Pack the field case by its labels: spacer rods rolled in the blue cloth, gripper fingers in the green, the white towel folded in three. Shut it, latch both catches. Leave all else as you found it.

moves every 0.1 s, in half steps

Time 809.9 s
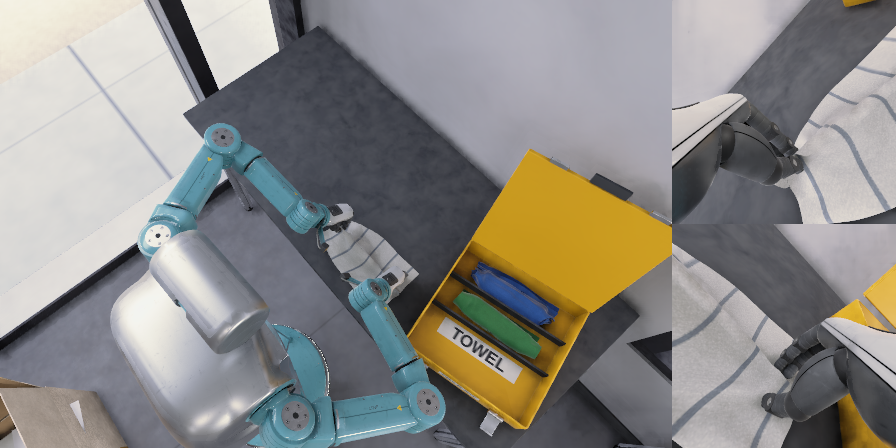C567 R522830342500600501577499563031t515523624i521570626m504570625e531776258 L488818385500600500420500440000t517464625i521449626m503452626e413753416

Rt501500500m500501500
Ri500501499
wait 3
Rm500502501
Rt501500501i500500501
Rt501503501i500498501m500497501
Rt501505500i500497500m500496500
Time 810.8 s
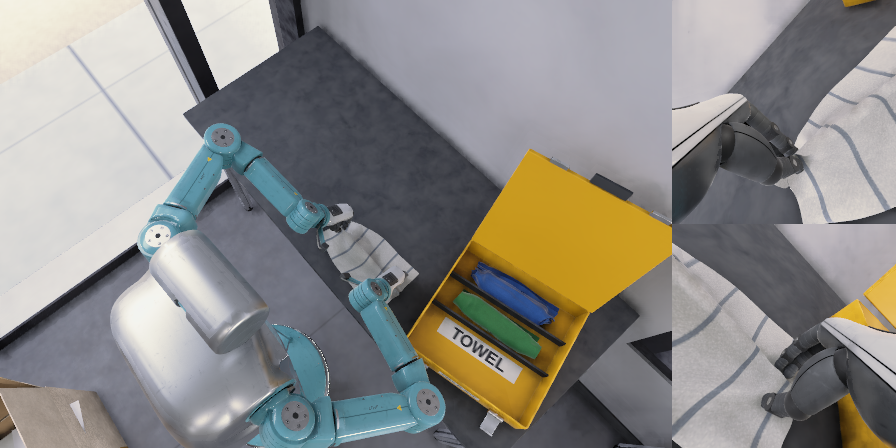C567 R522830342500600501577500563031t515524625i521570626m504570625e531776258 L488818385500600500420500440000t517464625i521449626m503452626e413753416

Rt501506500i500495500m500495500
Rt500507500i500494500m500495500
R498506498m500495500
Rt500506500i500494500m500495500
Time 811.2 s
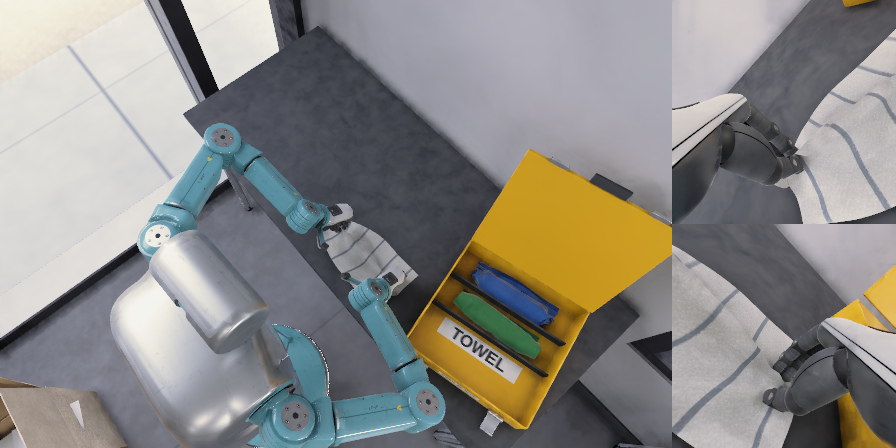C567 R522830342500600501577500563021t515528625i521565626m504564625e531777258 L488818385500600500420500440000t517464625i521449626m503452626e413753416

Rt500507499i500494500m500495500
Rt500507499i500494500m500495500
Rt500507500i500494500m500495500
R500506498t500506500i500493500m500495500
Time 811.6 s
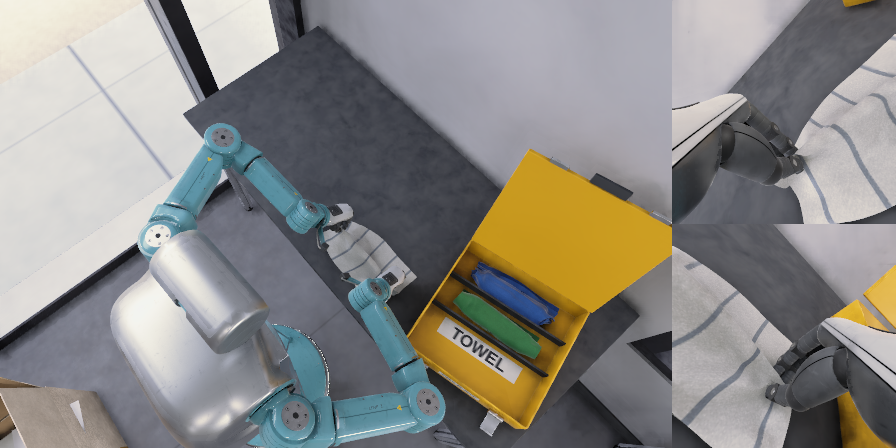C567 R522830342500600501577499563008t515535625i521558626m504558625e531777258 L488818385500600500420500440000t517464625i521449626m503452626e413753416

Rt500506500i500493500m500495500
Rt500507499i500492499m500494500
Rt500508499i500492498m500494500
R500506498t500505499m500494499
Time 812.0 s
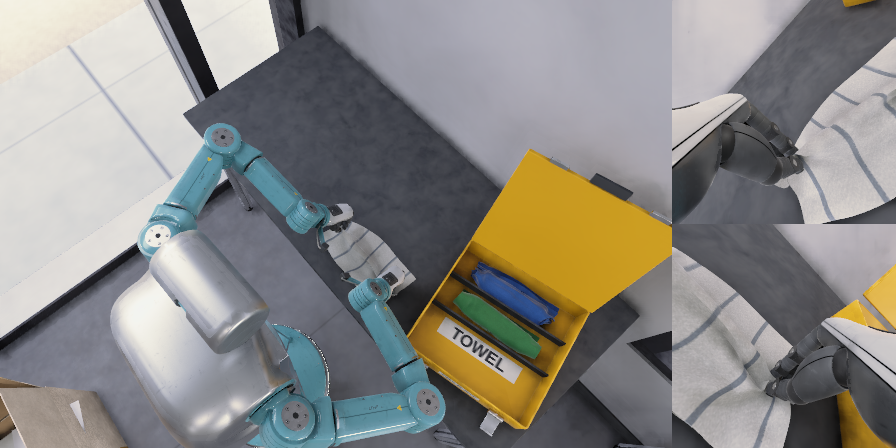C567 R522830342500600501577499563000t515538626i521553626m504553626e531777258 L488818385500600500420500440000t517464625i521449626m503452626e413753416

Rt500506498m500498499
Rt501518494i498486495m500494497
Rt503529488i497480491m501491495
Rt504535484i497476489m501488494
hold
hold
R498506498
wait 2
R498506496
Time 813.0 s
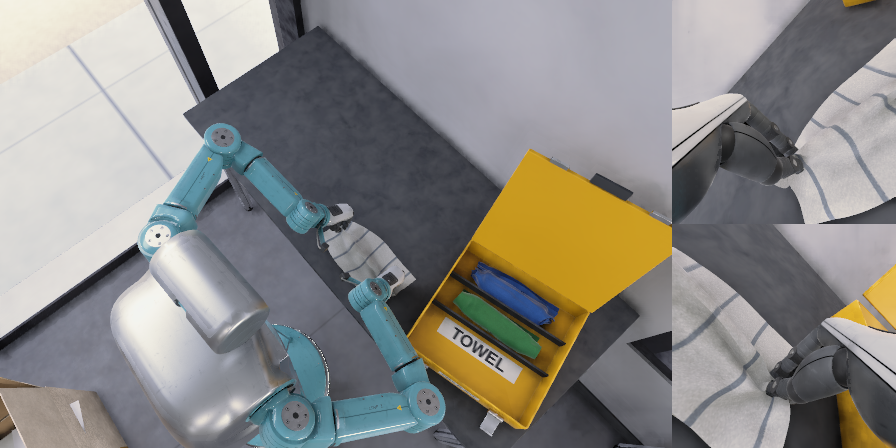C567 R522829342500600501577499563000t515538626i521552626m504552626e531777258 L488818385500600500420500440000t517464625i521449626m503452626e413753416

hold
R498508496
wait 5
R498506496
hold
R498508498
hold
hold
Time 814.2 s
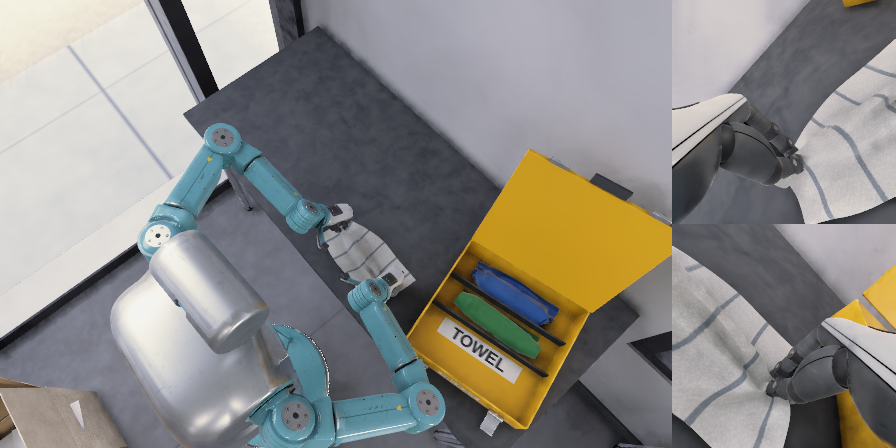C567 R521830342500600501577499563000t515538626i521552626m504552626e531777258 L488818385500600500420500440000t517464625i521449626m503452626e413753416

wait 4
R498504498
R498500496
R500494496
R500488498498500500500
R500484498
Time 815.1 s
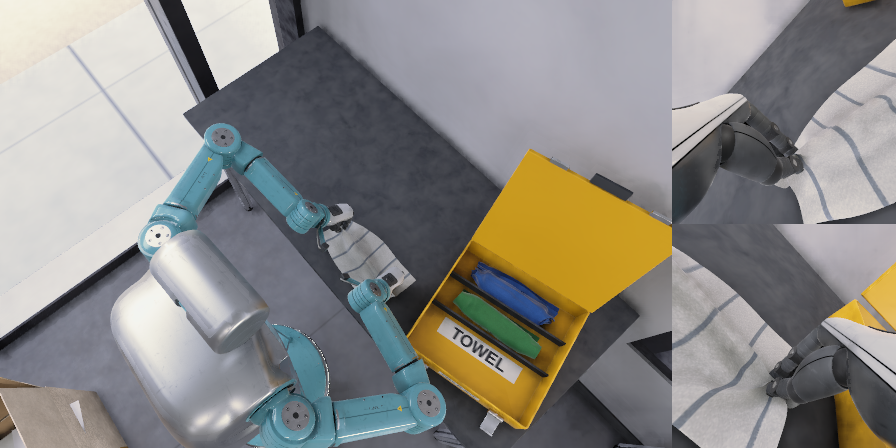C567 R521829341500600500577500563000t515538626i521551626m504552626e531776258 L488818385500600500420500440000t517464625i521449626m503452626e413753416

R500484498
R502484498
R502484498
R502486498500498502500
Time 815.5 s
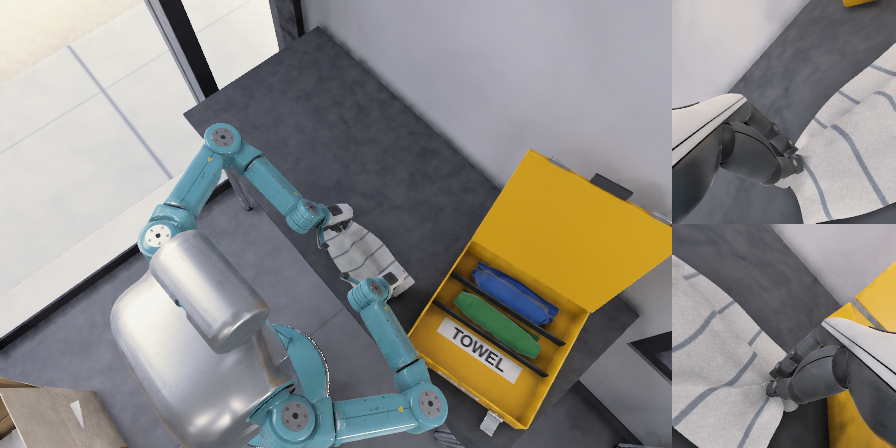C567 R522825341500600500577500564000t515538626i521551626m504552626e532775257 L488818385500600500420500440000t517464625i521449626m503452626e413753416

R502486498
R502486496500500500500
R502486496
R502486498
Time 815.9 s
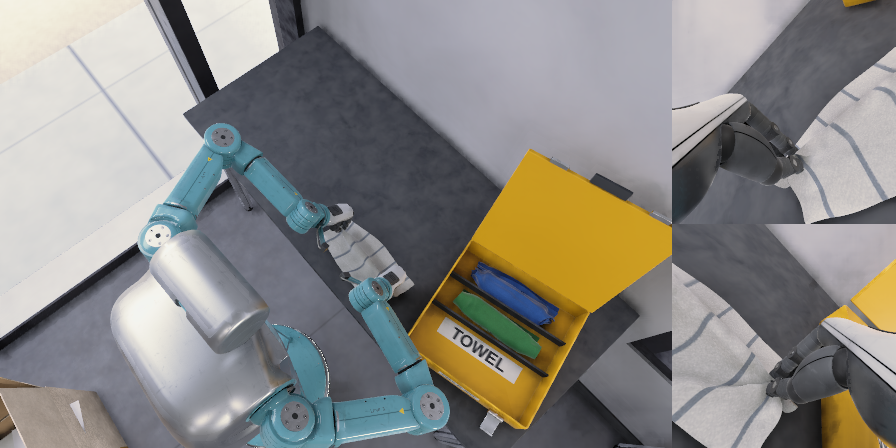C567 R522822340500600500577500564000t515538626i521551626m504552626e532773257 L488818385500600500420500440000t517464625i521449626m503452626e413753416

R504488498
R502492498
R502494498
hold
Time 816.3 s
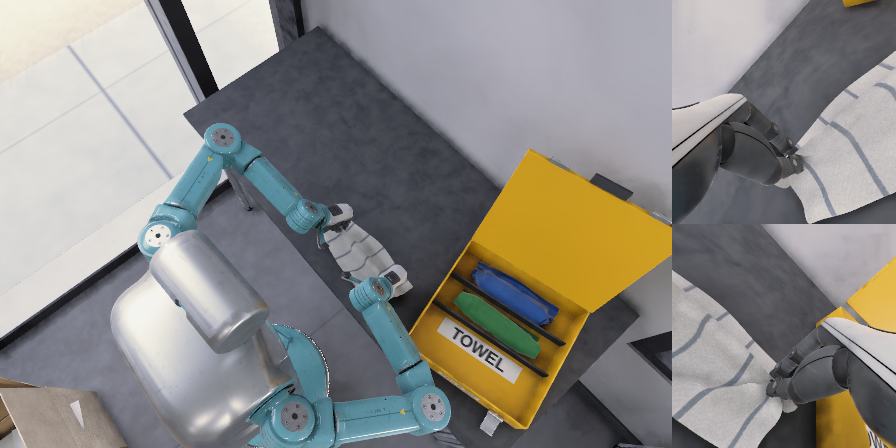C567 R522820340500600500577500564000t515538626i521551626m504552626e533772256 L488818385500600500420500440000t517464625i521449626m503452626e413753416

hold
hold
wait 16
R498494500 L500496500
R498488498 L498490500
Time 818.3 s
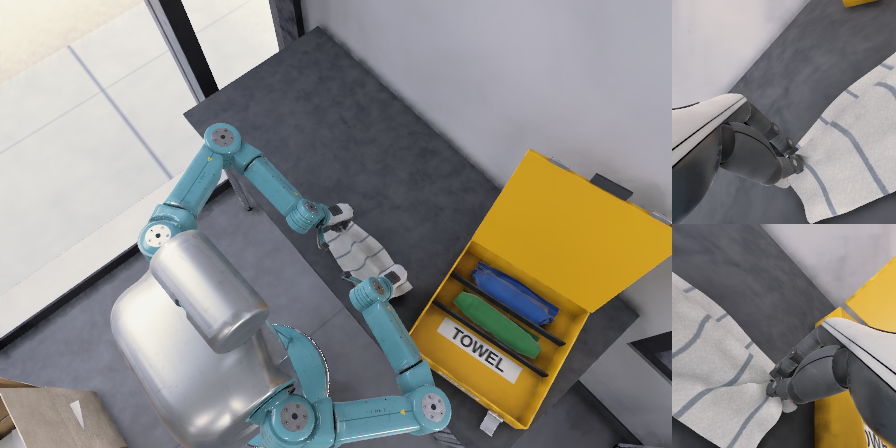C567 R522819340500600500577500564000t515538626i521552626m504552626e533772256 L488818385500600500420500440000t517464625i521449626m503452626e413753416

R498482498 L498482498e498484504
R500478498 L498480498e500482502
R500474498 L498478498
R498474498 L496478498
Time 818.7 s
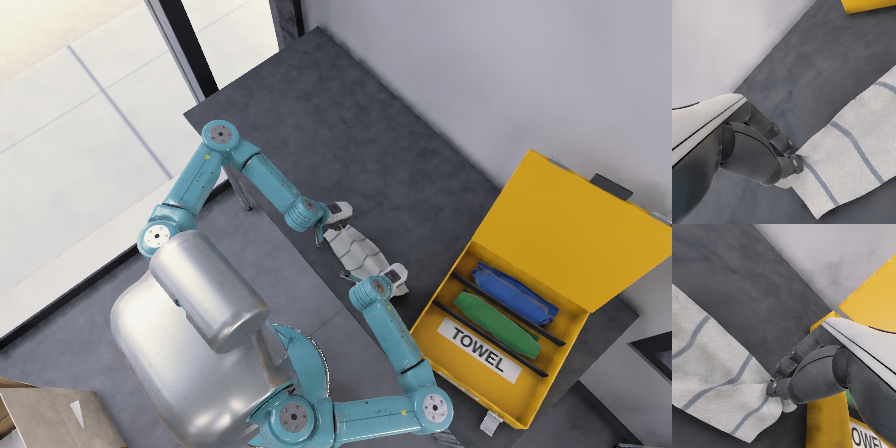C567 R522814339500600500577500564000t515538626i521552626m504552626e533770256 L488813384500600500420500441000t517464625i521449626m503452626e413750416

R498474498 L496476500500502500500
R498474498 L496476500
R498474500e506482504 L498476500
R500474500 L498476498
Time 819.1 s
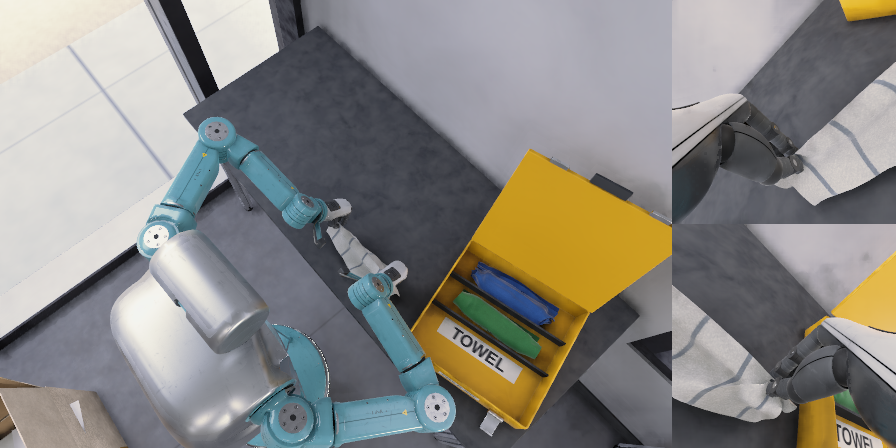C567 R522808339500600500577500564000t515538626i521552626m504552626e534767257 L487808384500600500419500441000t517464625i521449626m503452626e412747417

R500476498 L498476500
R500474498 L500476500
R500474500 L500476500
R500476500 L500474500
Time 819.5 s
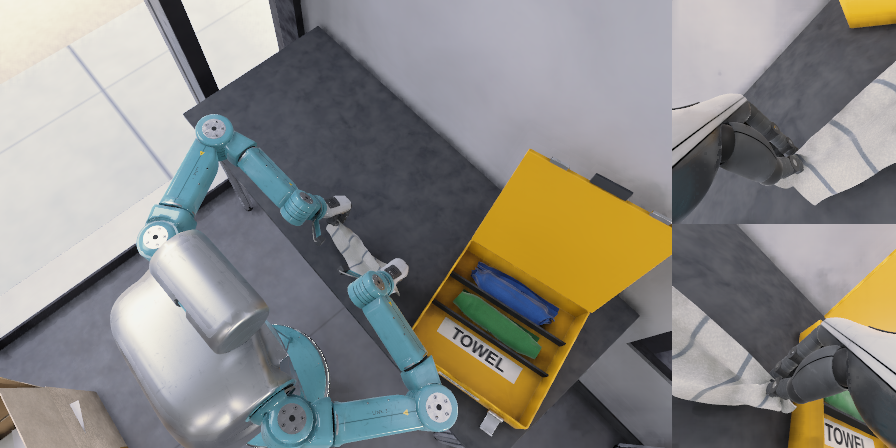C567 R522803339500600500577500564000t515538626i521552626m504552626e535765258 L487803384500600500419500441000t517464625i521449626m503452626e411745417

R500476500 L500474500
R500474500 L500476500
R500476500 L500478500e500482500
R500480500 L500480500
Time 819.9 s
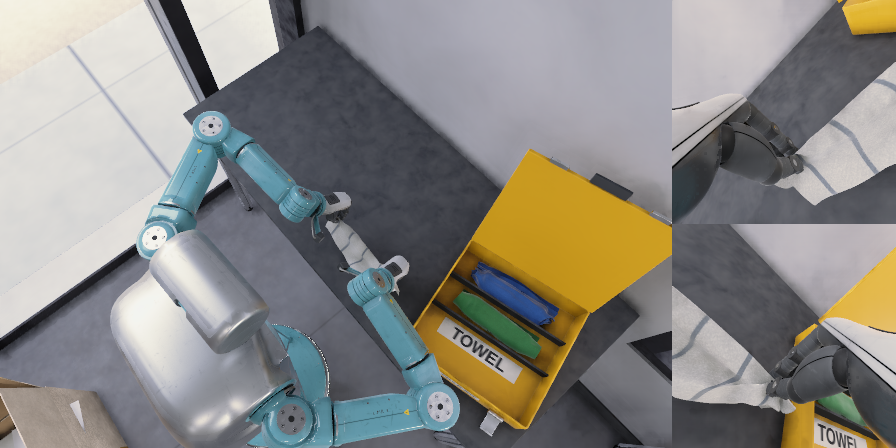C567 R522797339500600500577500564000t515538626i521552626m504552626e536762259 L487798384500600500419500441000t517464625i521449626m503452626e411742417

R500486500 L500484500
R500490500 L500488502
hold
hold
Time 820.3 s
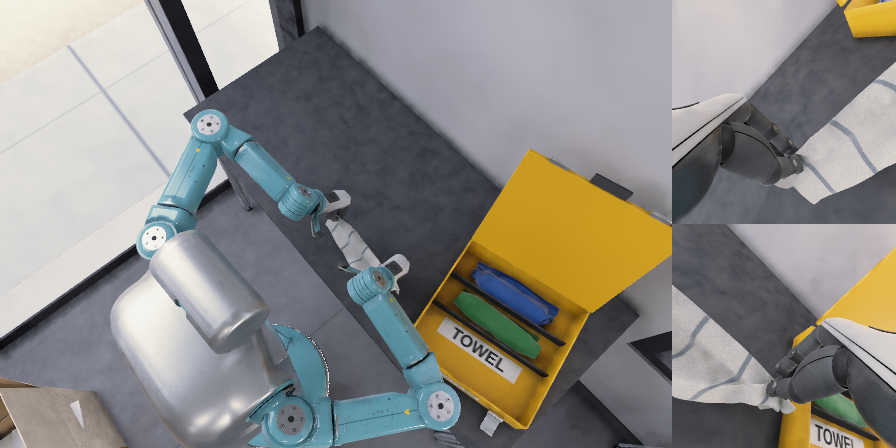C567 R521796339500600500577500564000t515538626i521552626m504552626e536761259 L487796384500600500419500441000t517464625i521449626m503452626e411740417

hold
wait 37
R502494492 L501494490
R505488482 L501488480500498500500
R506482470 L504482468
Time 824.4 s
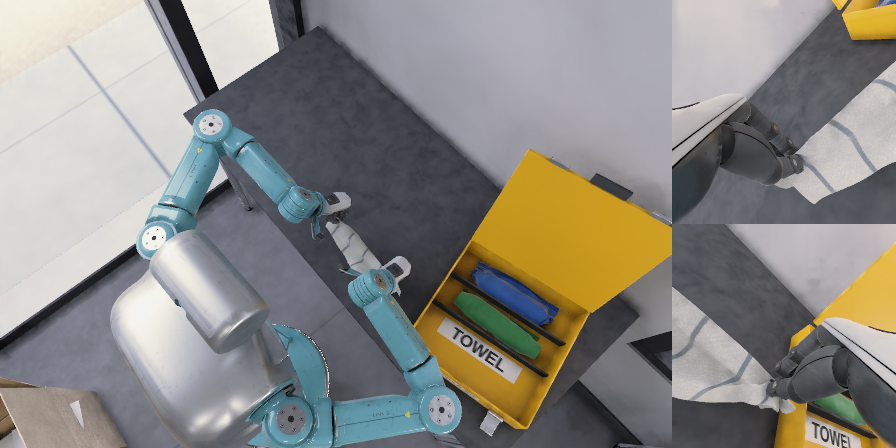C567 R522794337500600500577500564000t515538626i521552626m504552626e536761257 L487794381500600500420500441000t517464625i521449626m503452626e412739416

R508478462500498500500 L504478462500498500500
R508476460 L504474458500498500500
R508476460500498500500e504478460 L504474458500498500500
R508476460 L506476458500498500500
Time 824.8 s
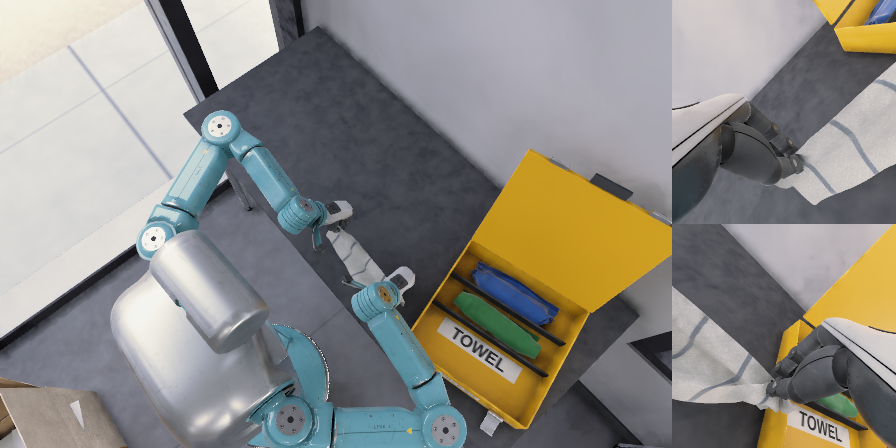C567 R524789328500600500576500565000t515538626i521552626m504552626e537757249 L488789372500600500420500440000t517464625i521449626m503452626e419737414

R508476460500498500500 L504476458
R508474460 L504476458500498500500e535476478
R508474460500498500500 L504476458
R508476460 L504476458500498500500
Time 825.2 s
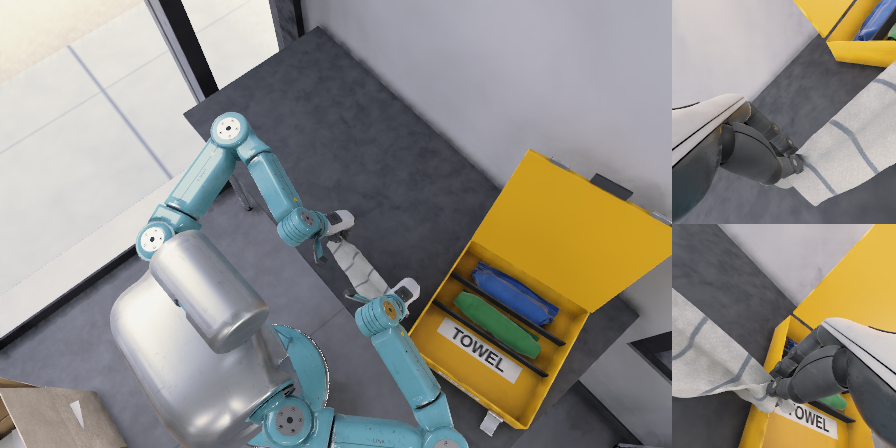C567 R525783319500600500575499566000t515538626i521552626m504552626e537754239 L489784363500600500421500439000t517464625i521449626m503452626e427733409

R508478460498498500500 L504476458500496500500
R506478464 L504478462
R506480470500498500500 L504480468
R505486478 L503486476
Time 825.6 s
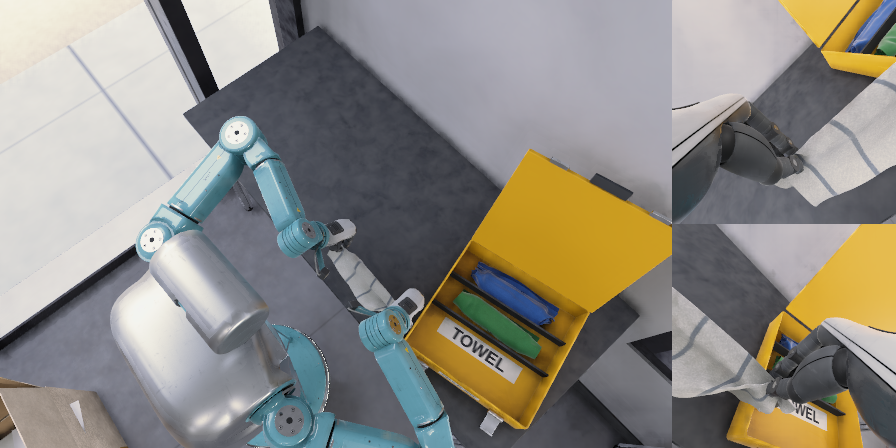C567 R527779312501600500574499567000t515538626i521552626m504552626e536751231 L490779355500600500422500437000t517464625i521449626m503452626e434729404

R505490484 L503490484
R502494492 L500496492500498502500
R500498498
L500500500500500500500
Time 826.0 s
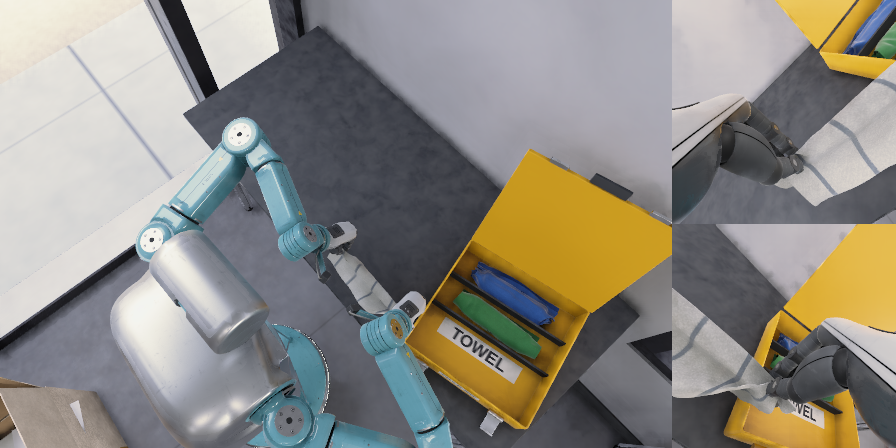C567 R527778311501600500574499567000t515538626i521552626m504552626e535750228 L490778353500600500423500437000t517464625i521449626m503452626e436729402

hold
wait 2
B500498500
B499493502
B498485505
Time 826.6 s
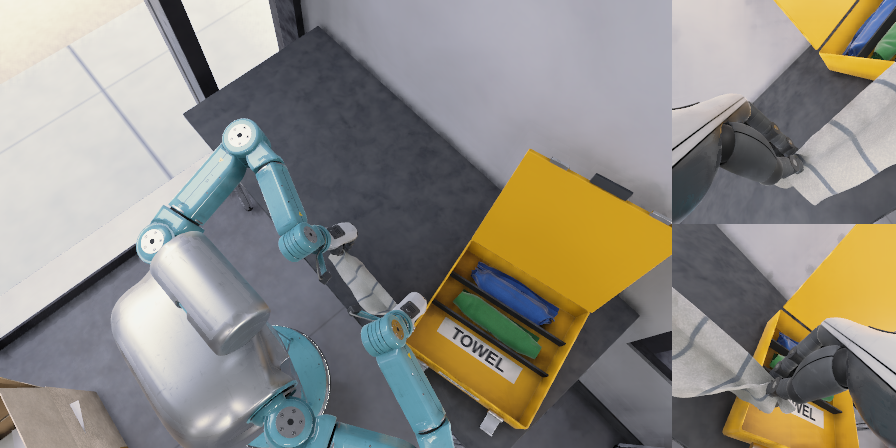C567 R528778310501600500574500567000t515538626i521552626m504552626e536750227 L490778353500600500423500437000t517464625i521449626m503452626e436729401

B497476507
B495467509
B494458512
B493451514
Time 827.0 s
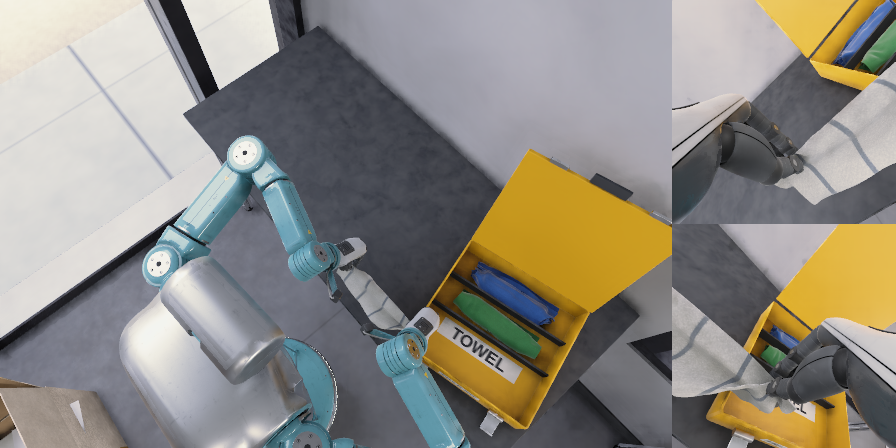C567 R535778299501600500572500570000t515538626i521552626m504552626e545750219 L497778341500600500425500434000t517464625i521449626m503452626e440729390

B493446516
B492441518
B492437519
B492435519
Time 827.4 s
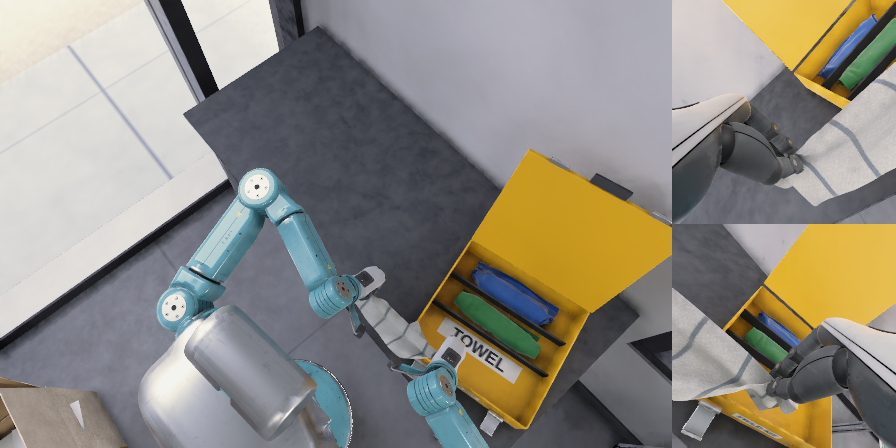C567 R547778285501600500568500573000t515538626i521552626m504552626e562750204 L506778325500600500428500430000t517464625i521449626m503452626e448729368

B491434519
B491435519
B492437518
B492440517
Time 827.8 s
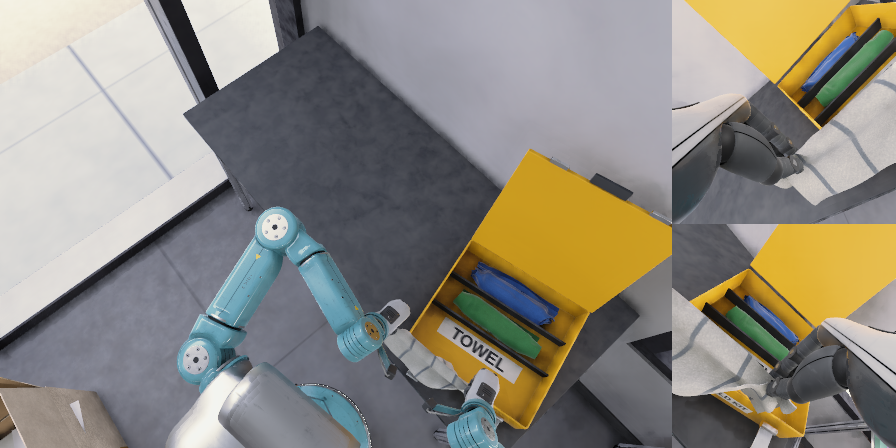C567 R562778268501600500564500577000t515538626i521552626m504552626e582750187 L519778305500600500432500426000t517464625i521449626m503452626e458729345

B492444517
B493449515
B494456513
B495464511
